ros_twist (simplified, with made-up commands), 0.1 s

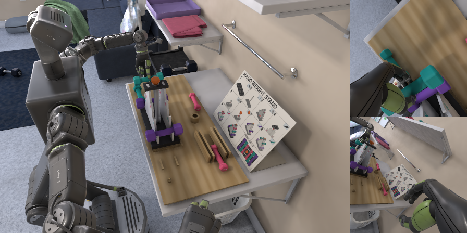R 326 -602 360, 30 36 -88, 55 69 47, 33, tips 15 23 124, 24 71 126, 6 71 126, -10 40 66, -21 39 60. L 407 328 181, -2 -78 -63, 0 -63 78, 20, tips 15 -31 123, 24 -67 125, 6 -67 126, -10 -43 56, -22 -42 51. Base. Camera 194 -867 953, 22 72 -66, 96 -30 -1

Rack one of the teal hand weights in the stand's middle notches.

right_twist: {linear: {x: 0.000, y: 0.000, z: 0.000}, angular: {x: 0.00, y: 0.00, z: 0.00}}
right_gripper: {position: 0.033}
right_thumb: {thumb_x: 0.000, thumb_y: 0.000, thumb_z: 0.000}
right_index: {index_x: 0.000, index_y: 0.000, index_z: 0.000}
right_middle: {middle_x: 0.000, middle_y: 0.000, middle_z: 0.000}
right_ring: {ring_x: 0.000, ring_y: 0.000, ring_z: 0.000}
right_little: {little_x: 0.000, little_y: 0.000, little_z: 0.000}
left_twist: {linear: {x: -0.018, y: -0.218, z: 0.010}, angular: {x: -0.28, y: -0.02, z: 0.05}}
left_gripper: {position: 0.006}
left_thumb: {thumb_x: 0.000, thumb_y: 0.000, thumb_z: 0.000}
left_index: {index_x: 0.000, index_y: 0.000, index_z: 0.000}
left_middle: {middle_x: 0.000, middle_y: 0.000, middle_z: 0.000}
left_ring: {ring_x: 0.000, ring_y: 0.000, ring_z: 0.000}
left_little: {little_x: 0.000, little_y: 0.000, little_z: 0.000}
cmd_vel: {linear: {x: 0.000, y: 0.000}, angular: {z: 0.00}}
